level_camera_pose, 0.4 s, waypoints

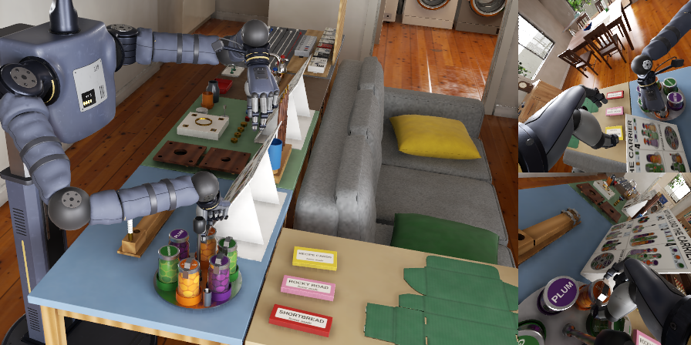R -79 919 1359, 0 100 0, 19 0 98, 41, tips 16 7 124, 15 82 125, 7 45 63, -10 43 56, -22 42 51. L 29 621 1437, 0 100 0, -24 0 97, 66, tips 15 -6 124, 24 -87 125, 6 -88 125, -10 -40 66, -21 -39 60. Base. Camera 1034, 3 48 88, 100 -7 0
R480730590500600500519500598041t500500500i500500500m500500500r500500500l500500500 L507655609500600500476500597066t500500500i500500500m500500500r500500500l500500500 B500500500

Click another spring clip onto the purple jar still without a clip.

R479723591500600500516500599051t500494500i500509500m500500507r500497507l501497506 Lr500500499
